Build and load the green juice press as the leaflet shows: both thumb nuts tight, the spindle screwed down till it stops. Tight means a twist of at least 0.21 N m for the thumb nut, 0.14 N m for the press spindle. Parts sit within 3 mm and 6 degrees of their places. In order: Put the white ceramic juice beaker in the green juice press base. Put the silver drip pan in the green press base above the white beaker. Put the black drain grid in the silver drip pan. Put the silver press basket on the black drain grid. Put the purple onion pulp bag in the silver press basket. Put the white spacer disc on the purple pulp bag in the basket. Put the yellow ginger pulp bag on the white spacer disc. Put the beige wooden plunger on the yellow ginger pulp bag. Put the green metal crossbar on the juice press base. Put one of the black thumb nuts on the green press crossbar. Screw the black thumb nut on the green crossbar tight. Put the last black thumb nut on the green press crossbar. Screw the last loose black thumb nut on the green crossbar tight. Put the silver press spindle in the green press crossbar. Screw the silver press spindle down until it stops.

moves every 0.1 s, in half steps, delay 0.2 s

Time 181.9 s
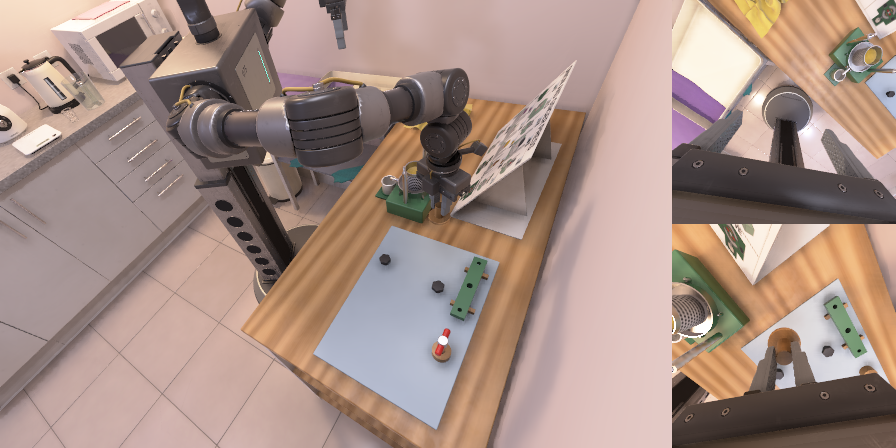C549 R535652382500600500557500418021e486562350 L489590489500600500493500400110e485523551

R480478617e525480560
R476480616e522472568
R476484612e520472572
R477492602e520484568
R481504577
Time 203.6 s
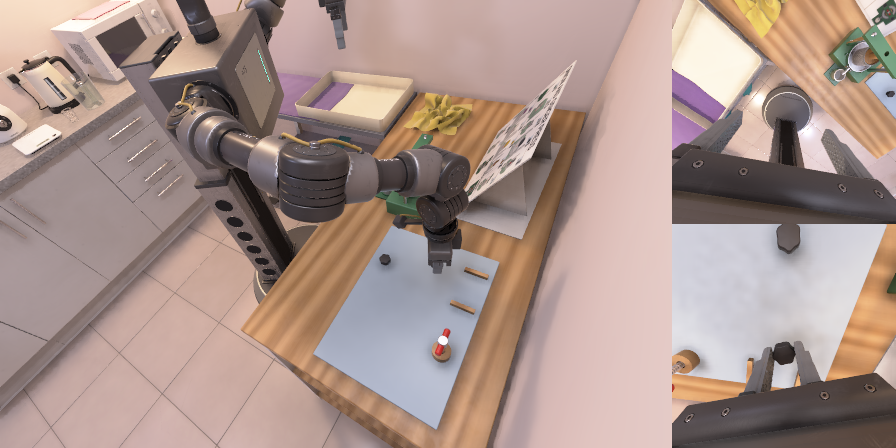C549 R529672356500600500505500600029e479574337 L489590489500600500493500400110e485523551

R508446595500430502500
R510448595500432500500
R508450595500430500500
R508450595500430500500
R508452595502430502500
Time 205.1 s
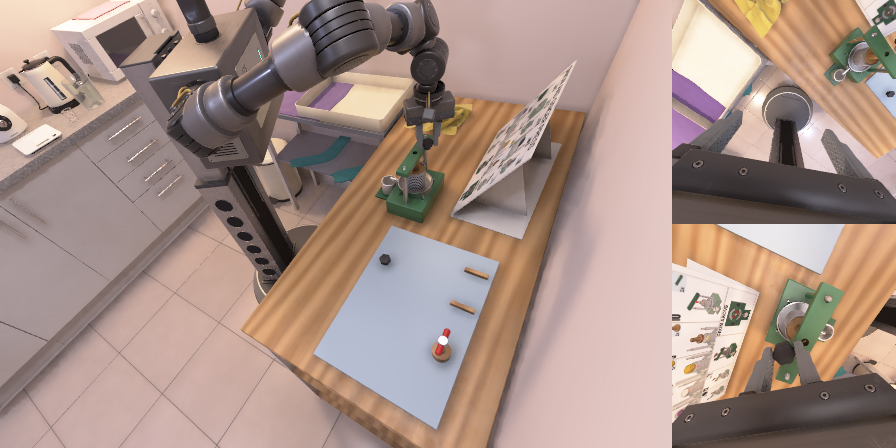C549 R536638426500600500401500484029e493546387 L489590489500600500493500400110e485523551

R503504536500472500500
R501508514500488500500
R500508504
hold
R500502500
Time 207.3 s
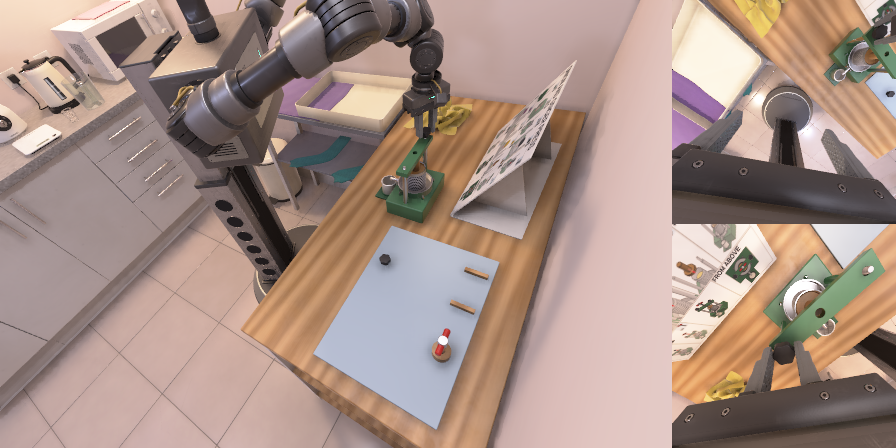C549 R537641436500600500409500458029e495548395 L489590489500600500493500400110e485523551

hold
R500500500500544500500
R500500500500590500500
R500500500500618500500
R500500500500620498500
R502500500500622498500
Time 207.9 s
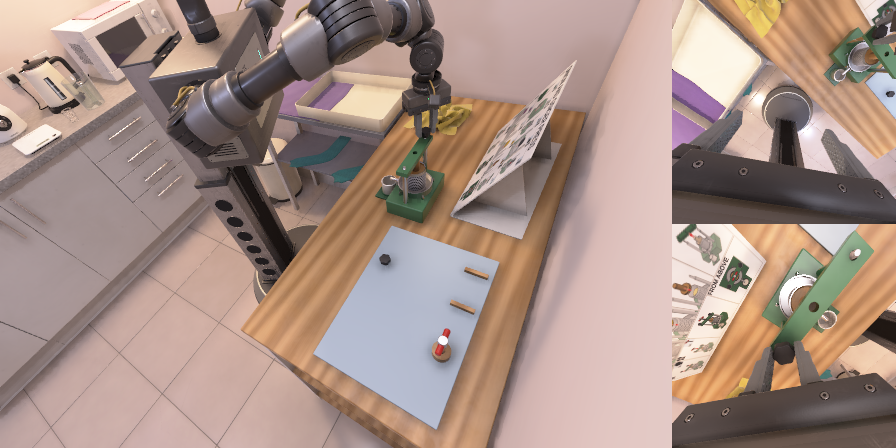C549 R537641436500600500400500494029e496551393 L489590489500600500493500400110e485523551

R502500500500622500500e504512496
R502500500500622500500e500502500
R502500500498622498500e498496502
R502500500498622500500e498496502
R502500500500620500500e500498500
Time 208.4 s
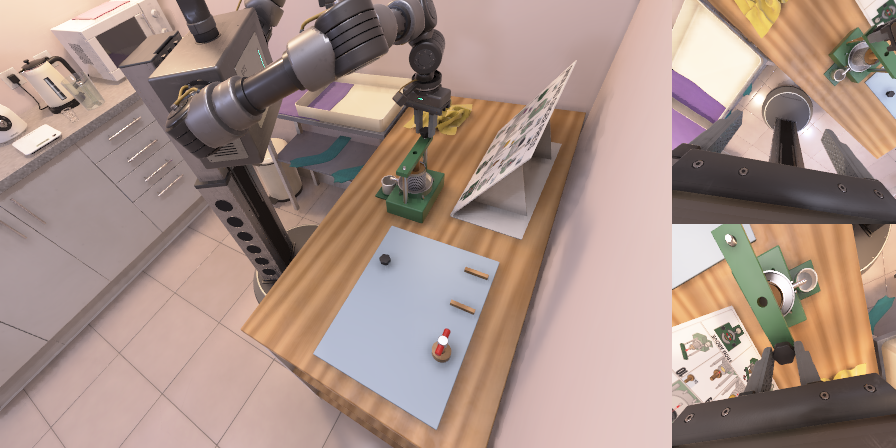C549 R536641436499600500444500583029e497554392 L489590489500600500493500400110e485523551

R502500500498620500500e498498498
R502500500498620500500e500502500
R502500500498622500500e498496502
R502500500498622500500e498496502
R502500500498622500500e500498504
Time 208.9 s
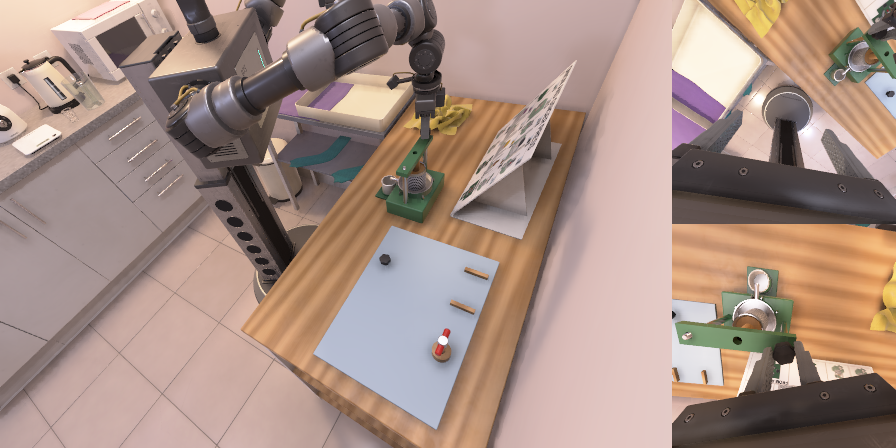C549 R536641436500600500542500591029e497554392 L489590489500600500493500400110e485523551

R502500500498620500500e502504502
R502500500498622500500e500500502
R500500500498620500500e498496502
R500500500498622500500e500498504
R500500500498622500500e499498506
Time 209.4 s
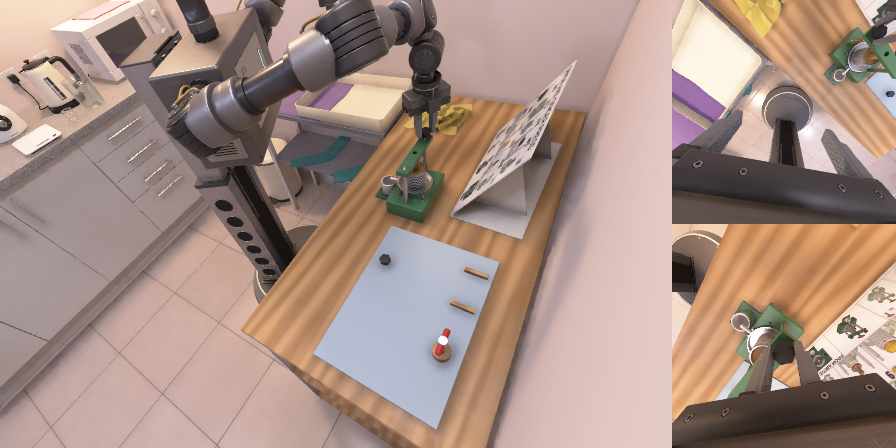C549 R537642436500600500599500511029e497554391 L489590489500600500493500400110e485523551

R500500500500622500500e502504502
R500500500500620500500e500500502
R500500500500620500500e502504500
R500500500500614500500e502504500
R500500500500578500500
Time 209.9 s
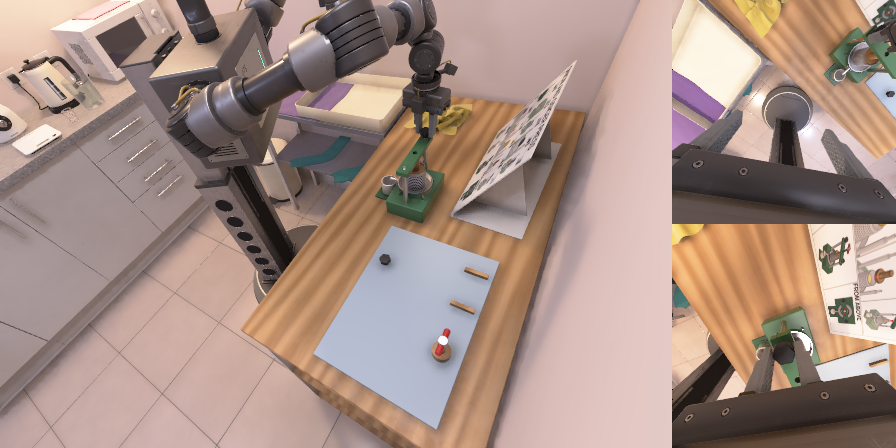C549 R537642436500600500561500421029e498555392 L489590489500600500493500400110e485523551

hold
hold
hold
R500500500500500500515
R500500500500500500509
hold
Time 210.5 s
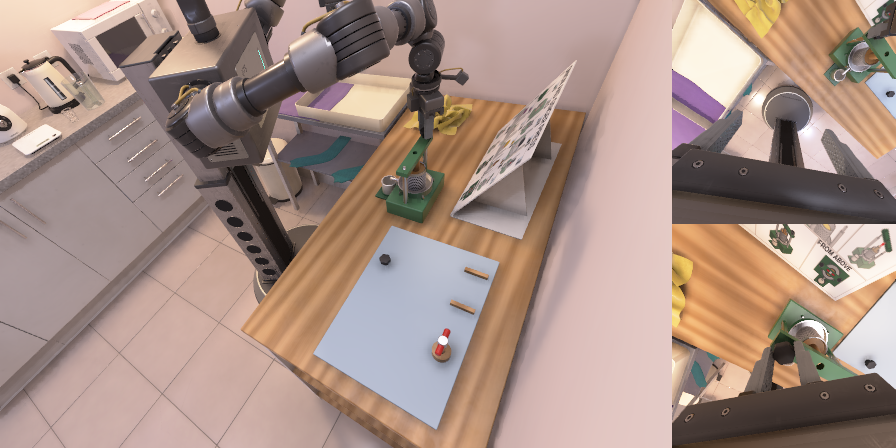C549 R537642436500600500521500402029e498555391 L489590489500600500493500400110e485523551

hold
R500500500500494500500
R500500500500456500500
R500500500500412500500e493478509
R500498500500384500500
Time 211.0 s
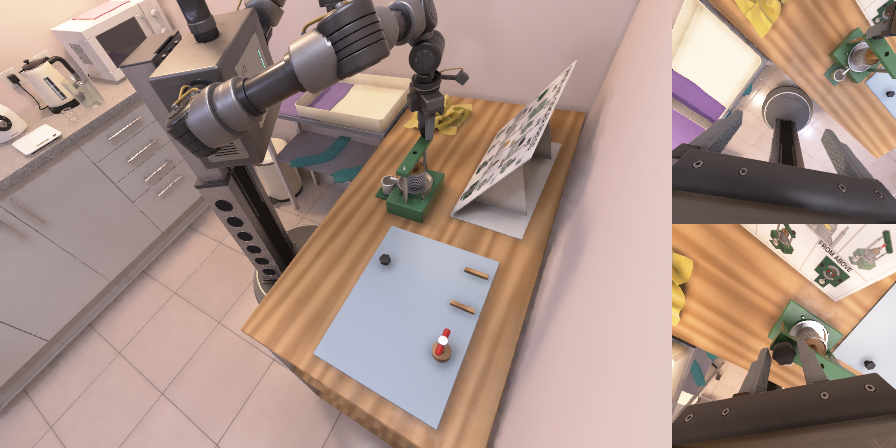C549 R537642436500600500530500405038e498555392 L489590489500600500493500400110e485523551

R498498500500380500500
R498498500500382500500
R500500500500380500500e489472515
R500500500500380500500
R500500500500380500500
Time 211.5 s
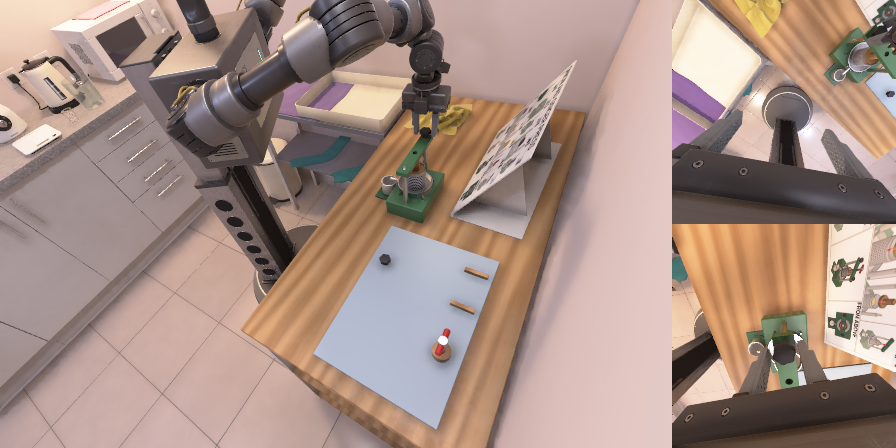C549 R537642436500600500596500473038e496549394 L489590489500600500493500400110e485523551

R500498500500380500500e495488508
R500500500500380500500e500498502
R500500498500380500500e502504496
R500500498500380500500
R500500500500380500500e500500500
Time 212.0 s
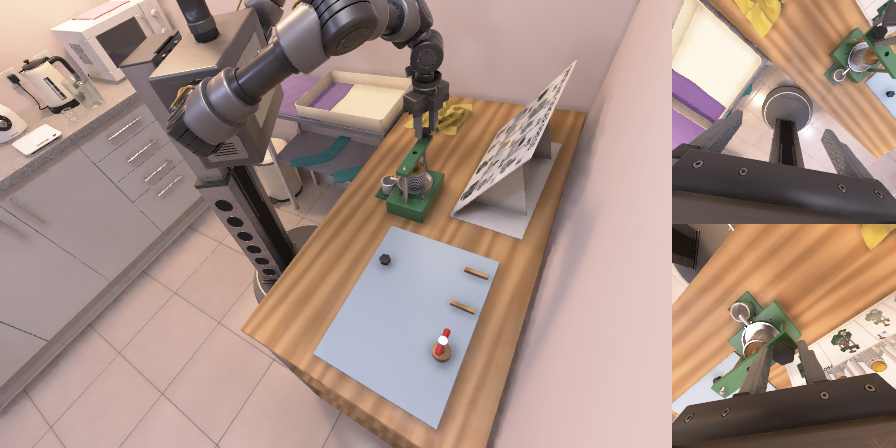C549 R537642436500600500573500568038e494546396 L489590489500600500493500400110e485523551

R500498502500380500500
R500500500500380500500e500502498
R500500500500380500500e500502498
R498500500500380500500e500502496
R500498500500380500500e500500498
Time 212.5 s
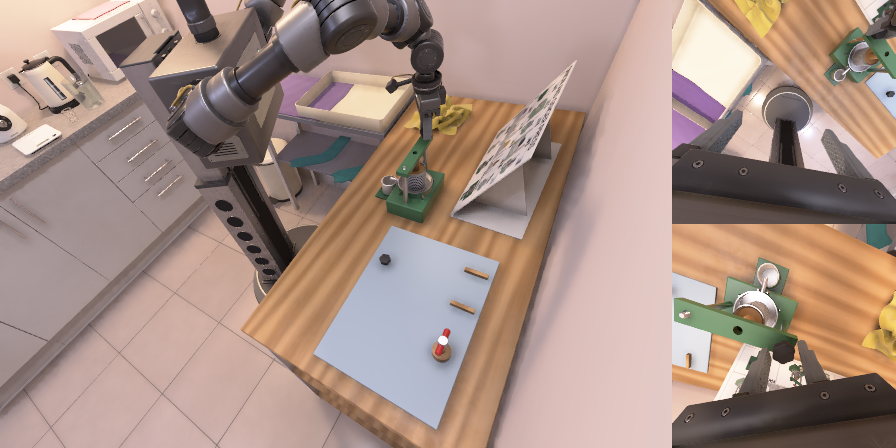C549 R537642436500600500480500598038e494546396 L489590489500600500493500400110e485523551

R500500500500378500500e500502498
R500500500500380500500
R500500500500380500500e500500500
R500498500500380500500e502504496
R500500500500380502500
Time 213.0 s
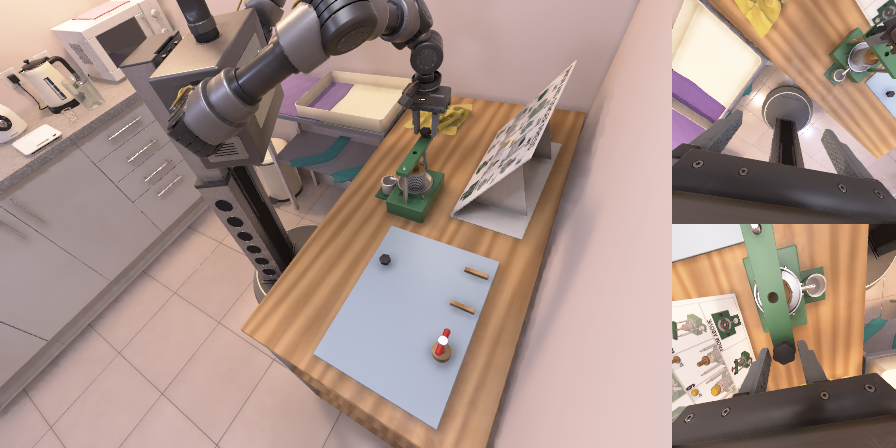C549 R537642436500600500406501535038e494545397 L489590489500600500493500400110e485523551

R500500498500380502500e500500500
R500500500500380500500
R498500500500388500500
R498500500500426500500
R498498500500468500500
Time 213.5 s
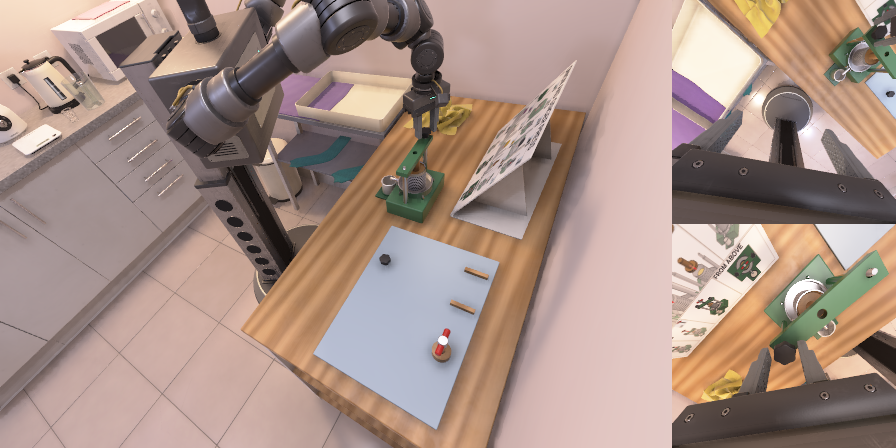C549 R537642436500600500421500439038e494544397 L489590489500600500493500400110e485523551

R500500500
R500500500500500500482
R500500500
hold
hold
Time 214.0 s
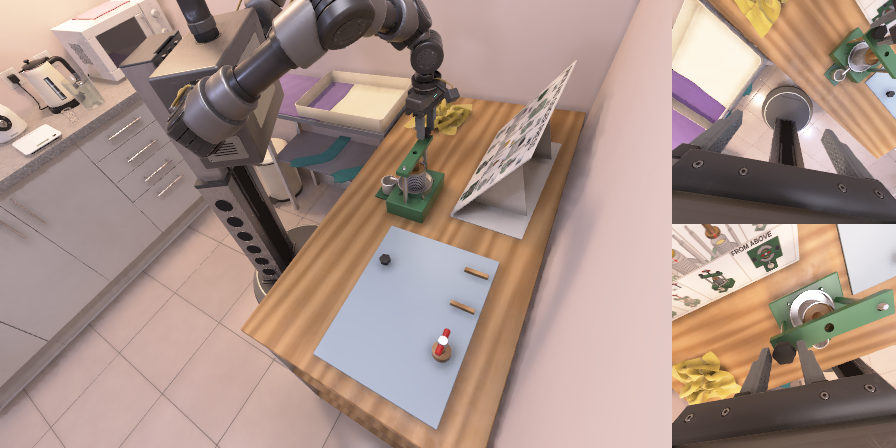C549 R537642436500600500430500428029e493543398 L489590489500600500493500400110e485523551

R500500500500508500500
R500500500500546500500
R500500500500588500500
R500500500500616500500
R500500500500620500500
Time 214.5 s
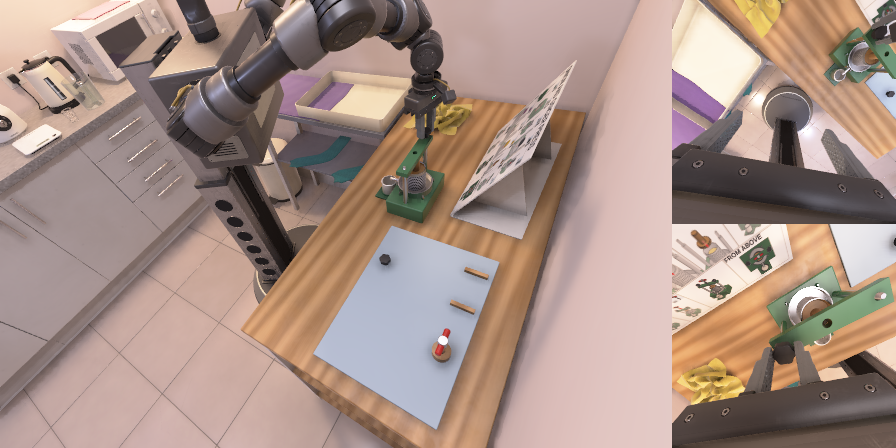C549 R537642436500600500413500451029e494545397 L489590489500600500493500400110e485523551

R500500500500620500500
R500500500500622500500
R500500500500622500500
R500500500500622500500
R500500500500622500500e505514494
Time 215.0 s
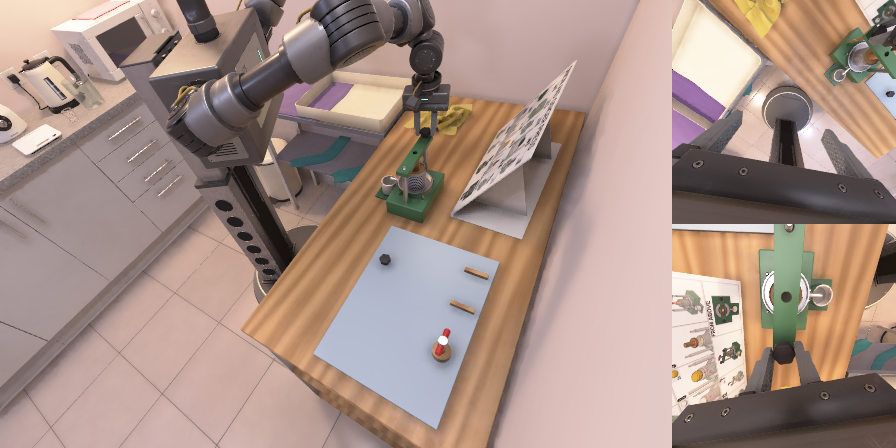C549 R537642436500600500413500549029e497552393 L489590489500600500493500400110e485523551

R500500500500622500500
R500500500500622500500e500500500
R500500500500620500500
R500500500498620500500e498494504
R502500500498622500500e499498506
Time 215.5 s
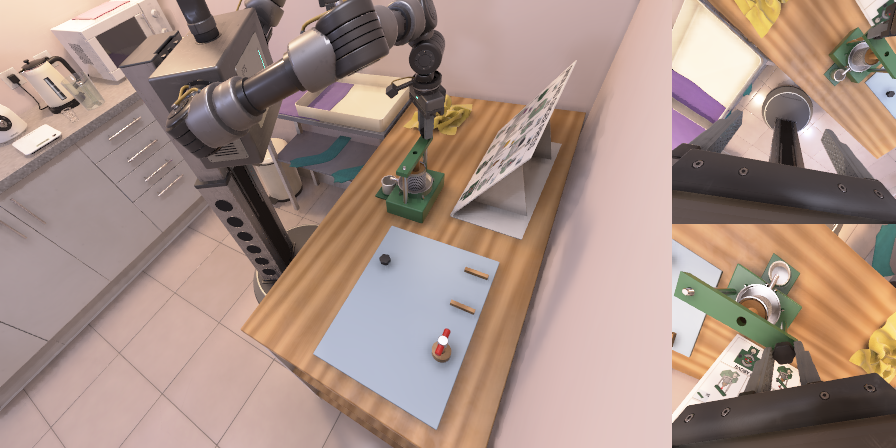C549 R536642436500600500497500600029e498555392 L489590489500600500493500400110e485523551

R500500500498622500500e498494504
R500500500498622500500e500502500
R500500500498622500500e500498502
R500500500500622500500e500496504
R500500500500620500500
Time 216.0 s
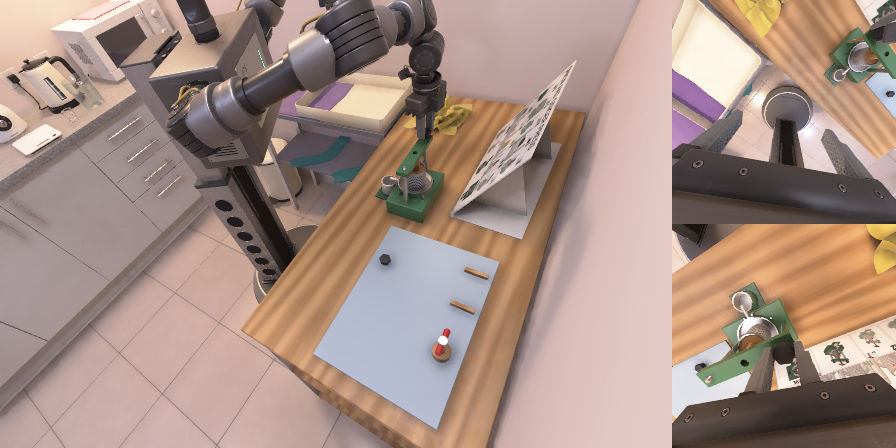C549 R537642436500600500584500554029e498555391 L489590489500600500493500400110e485523551

R500500500498620500500e500502502
R500500500500620500500e500500502
R500500500500622500500e497490506
R500500500500622500500
R500500500500620500500e502500504
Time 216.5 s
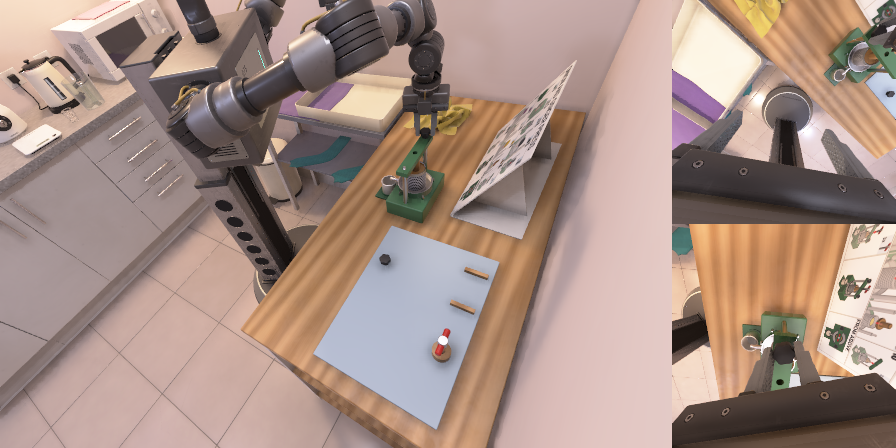C549 R537642436500600500590500456029e497554392 L489590489500600500493500400110e485523551

R500500500500622500500
R500500500500614500500e502504500
R500500500500576500500
R500500500500534500500
hold
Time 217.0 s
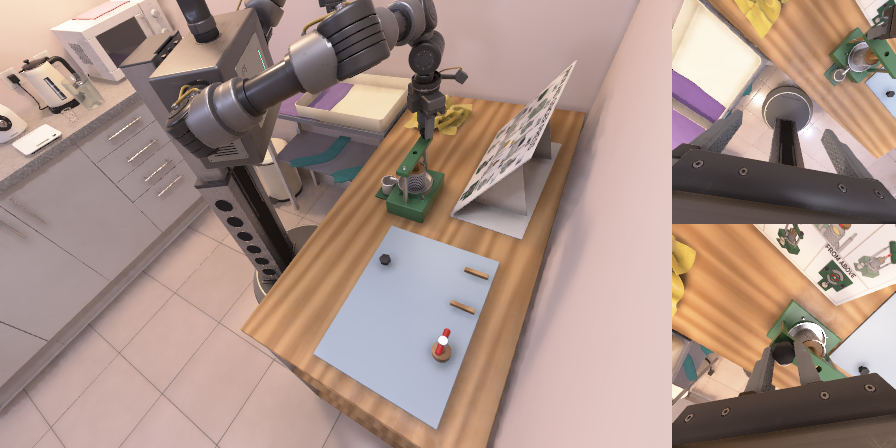C549 R537642436500600500519500402029e498556391 L489590489500600500493500400110e485523551

hold
R500500500500500500514
R500500500500500500509
hold
hold
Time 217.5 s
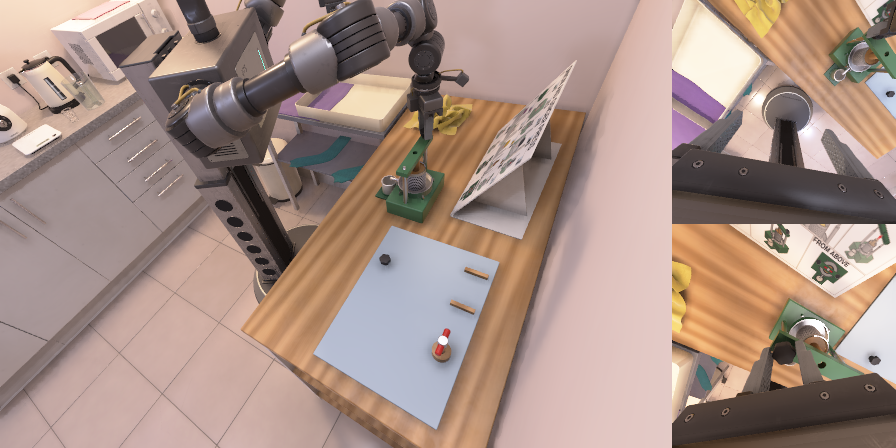C549 R537642436500600500516500401043e498556391 L489590489500600500493500400110e485523551

hold
hold
R500500500500492500500
R500500500500454500500
R500498500500412500500e493478509
R500498500500386500500
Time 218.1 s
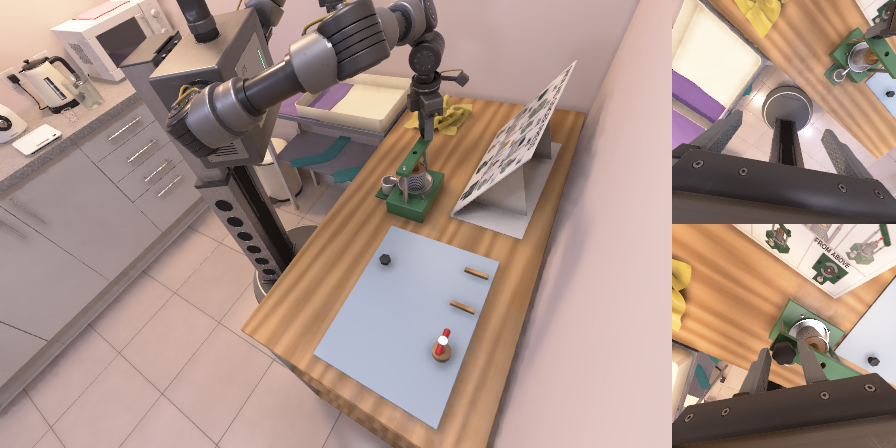C549 R537642436500600500526500403038e498555391 L489590489500600500493500400110e485523551

R500498500500378500500
R500500500500378500500e489472513
R500500500500378500500
R500500500500378500500
R498498500500378500500
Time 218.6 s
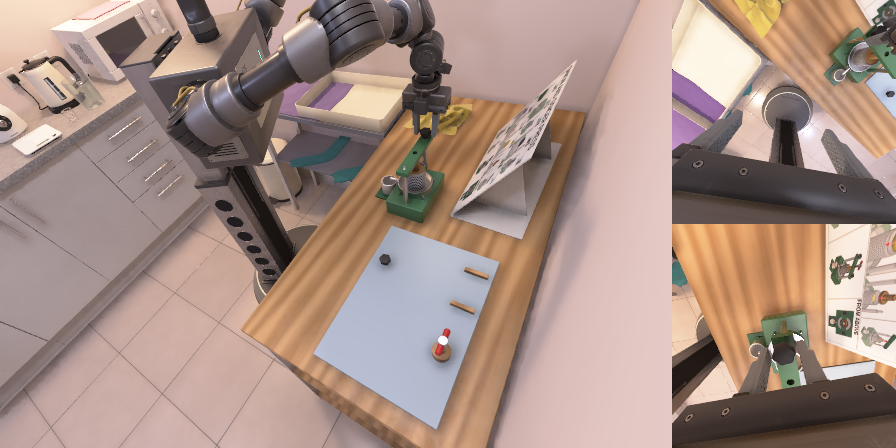C549 R537642436500600500595500469038e495549395 L489590489500600500493500400110e485523551

R500498500500378500500e493484507
R500500500500380500500e500498502
R500500500500380500500
R500500498500378500500e500500498
R500500500500378500500e500502496
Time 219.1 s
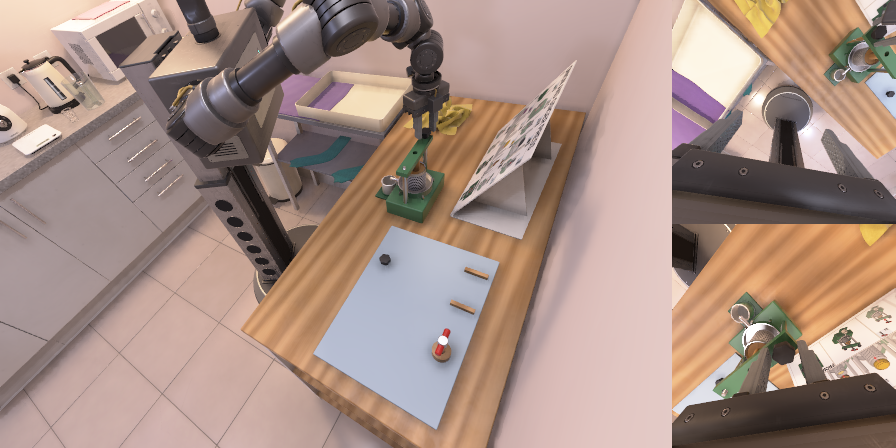C549 R537642436500600500575500566038e494546396 L489590489500600500493500400110e485523551

R500500500500378500500e502504496
R500500500500380500500e500500500
R500500500500378500500e498498498
R500500500500380500500e500500500
R500498500500378500500e500500500
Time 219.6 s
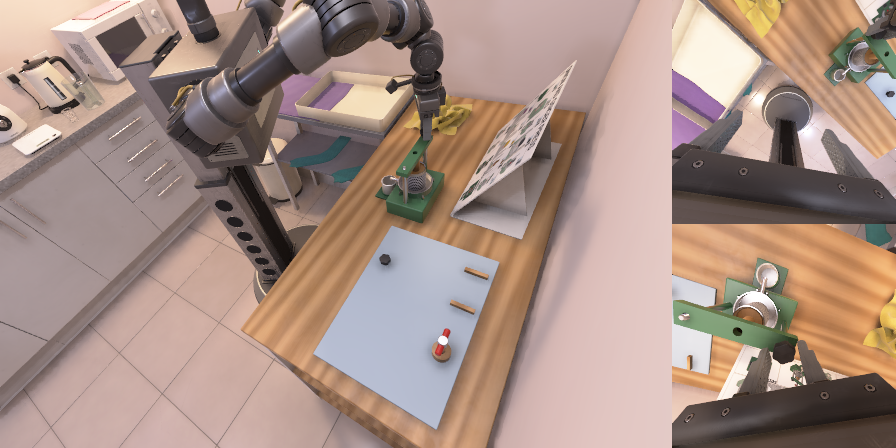C549 R537642436500600500483500598038e494546396 L489590489500600500493500400110e485523551

R500498500500378500500e500500500
R498500500500380500500
R500500500500380500500e500500500
R500500500500380502500e502504498
R500500500500378502500e502504498
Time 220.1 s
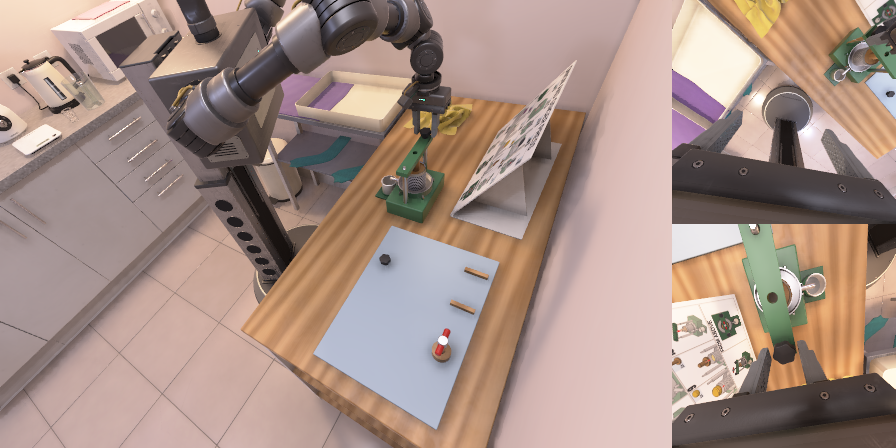C549 R537642436500600500407501536038e494545397 L489590489500600500493500400110e485523551

R500500500500378500500e500500500
R500500500500378500500
R500500500500388500500
R498498500500424500500
R498500500500468500500
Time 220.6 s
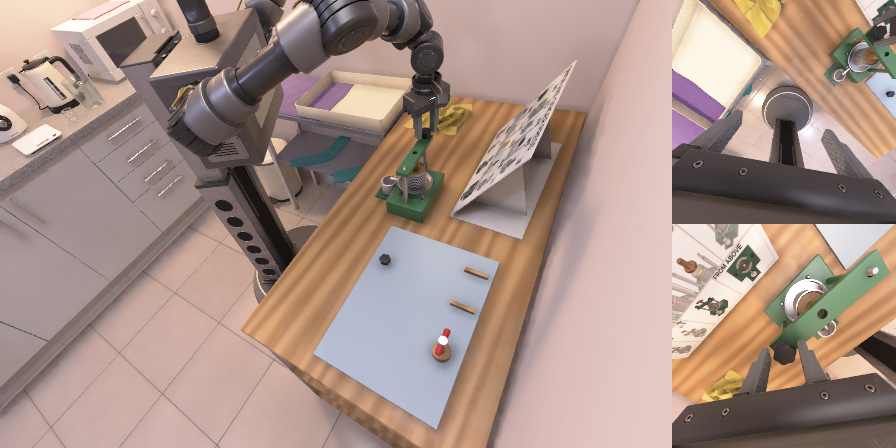C549 R537642436500600500421500439038e494544398 L489590489500600500493500400110e485523551

hold
R500500500500500500482
hold
R500498500
hold
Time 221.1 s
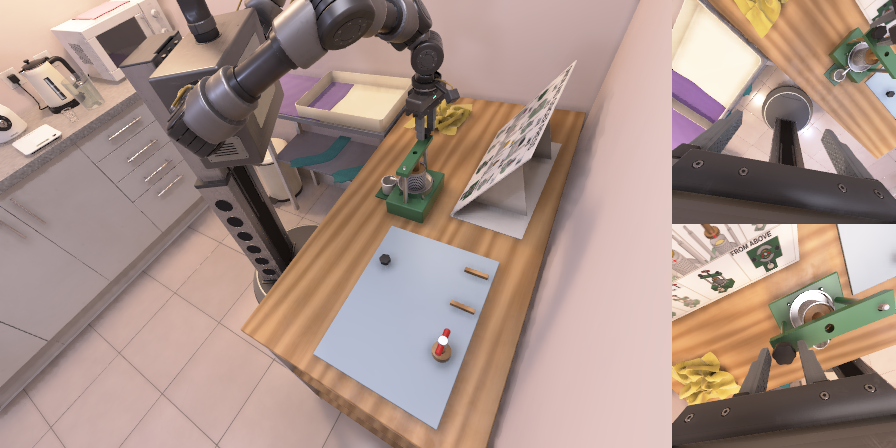C549 R537642436500600500430500428034e493543398 L489590489500600500493500400110e485523551

hold
hold
R500500500500508500500
R500500500500546500500
R500500500500588500500
R500500500500614500500
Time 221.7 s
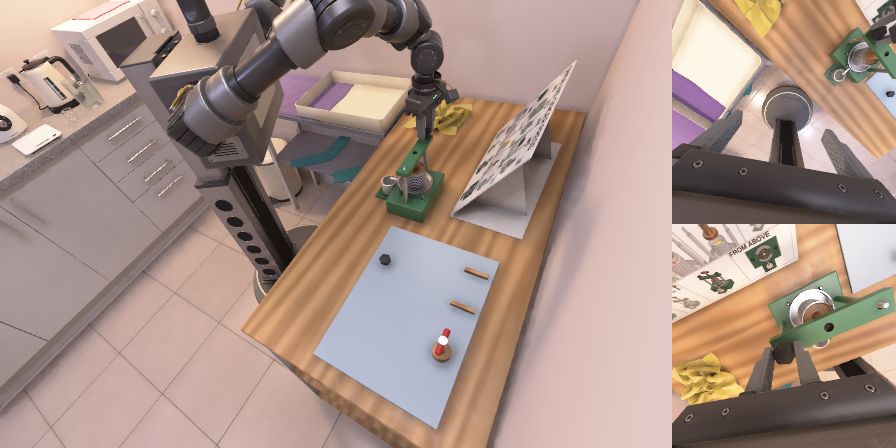C549 R537642436500600500423500436028e493544398 L489590489500600500493500400110e485523551

R500500500500622500500
R500500500500622500500
R500500500500622500500
R500500500500620498500
R500500500500620498500
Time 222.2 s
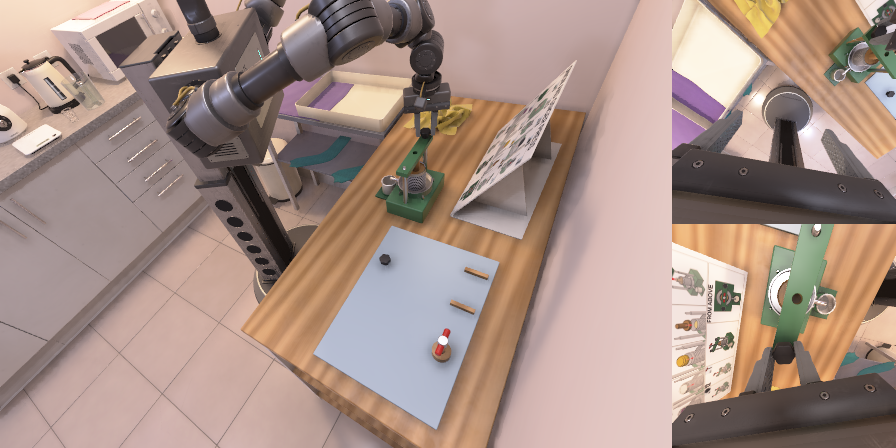C549 R536642436500600500405500530028e496551393 L489590489500600500493500400110e485523551

R502500500500620500500
R502500500500622500500e504510500
R502500500500622498500e498494500
R502500500498620498500
R502500500498622500500e498496502
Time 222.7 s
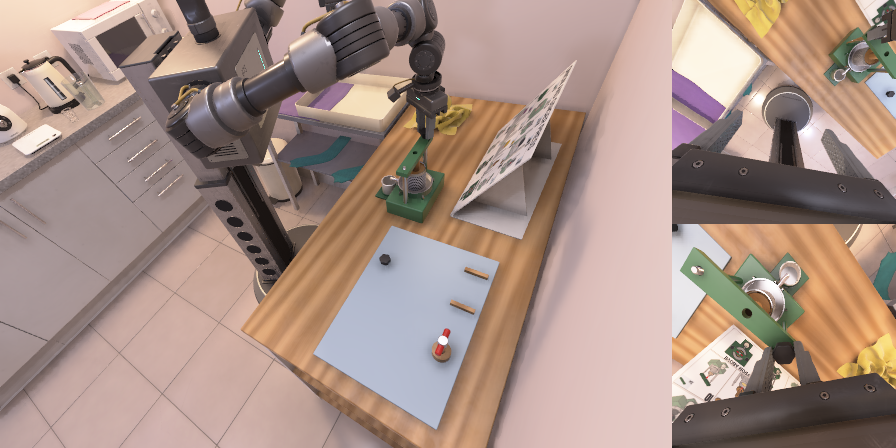C549 R536642436500600500477500597028e498555392 L489590489500600500493500400110e485523551

R502500500500622500500
R500500500500620500500e498492504
R500500500500620500500
R500500500498620500500e498494504
R500500500500622500500e500496504
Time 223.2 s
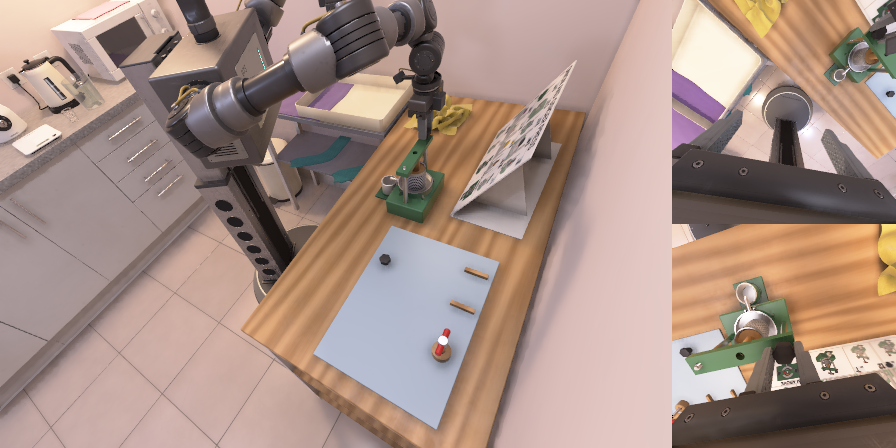C549 R536642436500600500571500570028e498555391 L489590489500600500493500400110e485523551

R500500500500622500500e500496504
R500500500500620500500e500498502
R500500500500620500500
R500500500500620500500e500498502
R500500500500622500500e500498504
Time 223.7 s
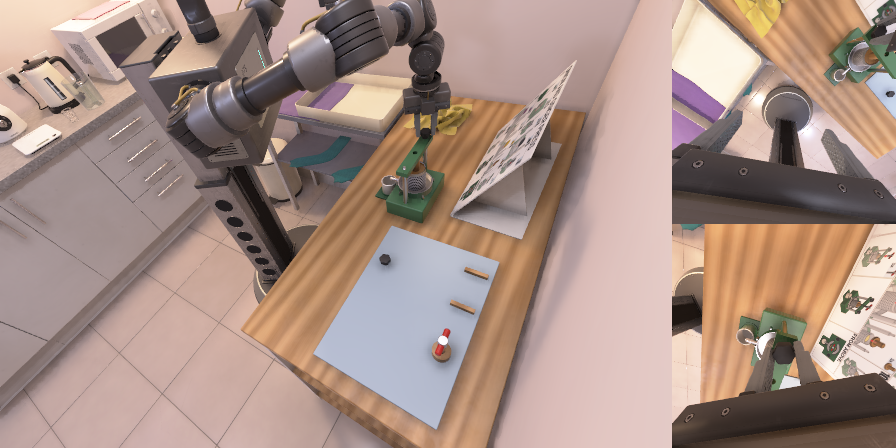C549 R537642436500600500597500476028e498555391 L489590489500600500493500400110e485523551

R500500500500622500500e498492504
R500500500500622500500
R500500500500614500500e504508500
R500500500500576500500
R500500500500534500500
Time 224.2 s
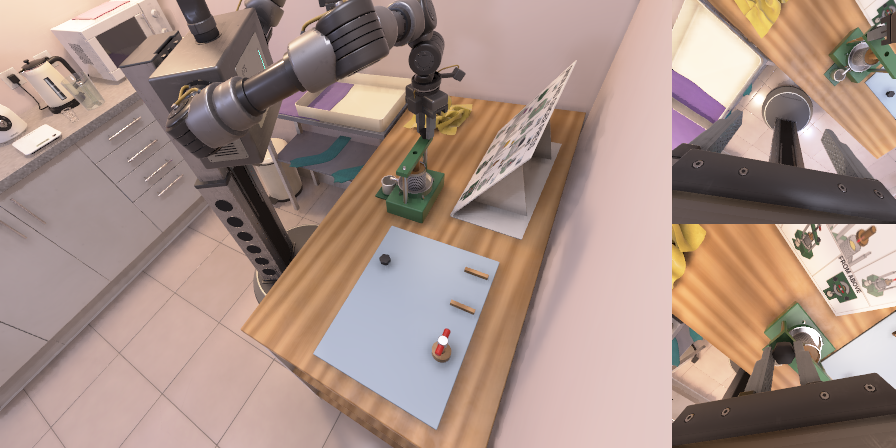C549 R537642436500600500530500405028e498556391 L489590489500600500493500400110e485523551

hold
hold
R500500500500498500515
R500500500500498500510
hold
hold
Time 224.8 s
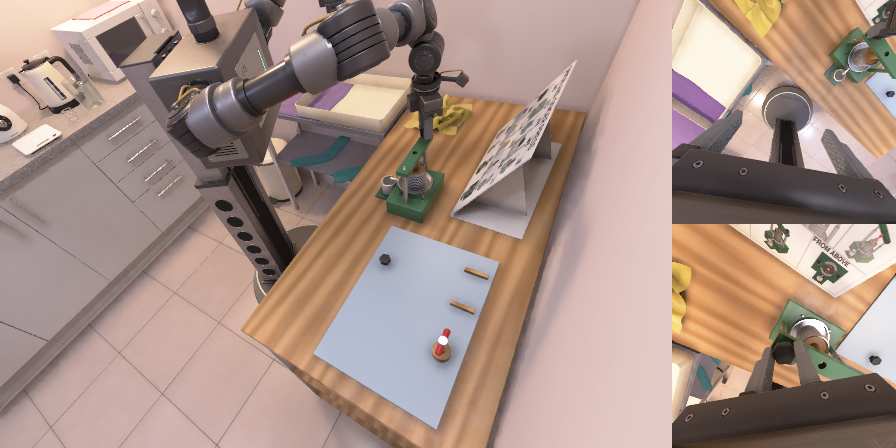C549 R537642436500600500516500401028e498556391 L489590489500600500493500400110e485523551

R500500500500492500500
R500498500500454500500
R500498500500412500500
R500500500500386500500e491472513
R500500500500380500500
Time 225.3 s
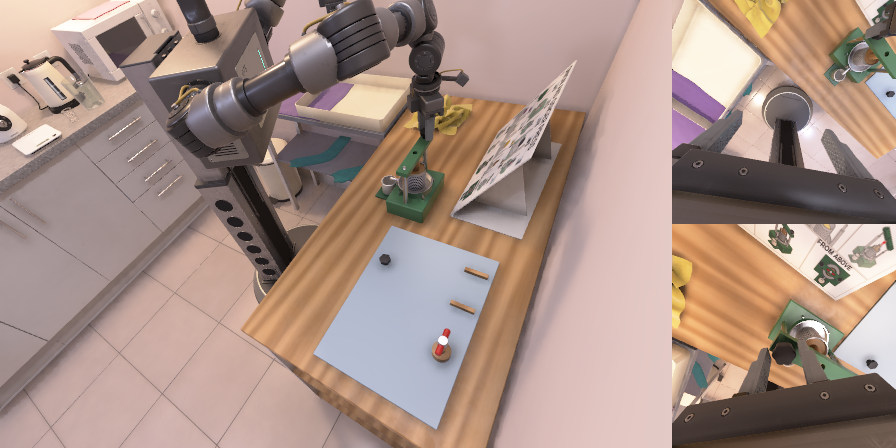C549 R537642436500600500534500406038e498555392 L489590489500600500493500400110e485523551

R498500500500378500500
R498498500500378500500
R500500500500378500500e488470519
R500498500500380500500e491476515
R500498500500380500500
